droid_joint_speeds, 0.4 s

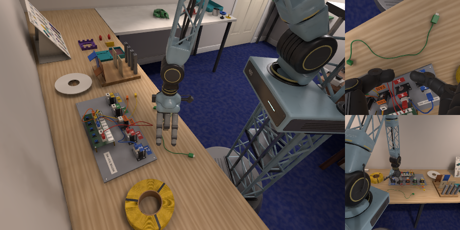R joints -6 40 -2 132 8 8 -94, 517 29 128, 0 0 -100, 1 100 0, 30, tips 0 -28 157, 30 124 157, 0 25 160, -30 123 158. Torso joints 665. Base. Camera 601 589 762, -14 -68 -72, -99 7 12

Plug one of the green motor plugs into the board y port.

[-0.33, 0.08, 0.08, 0.29, 0.21, -0.39, 0.33, 0.80, 0.000, 0.000, 0.000, 0.000, 0.000, 0.000, 0.000, 0.000, 0.000, 0.000, 0.002, -0.002, 0.000, 0.000, 0.000, 0.000]
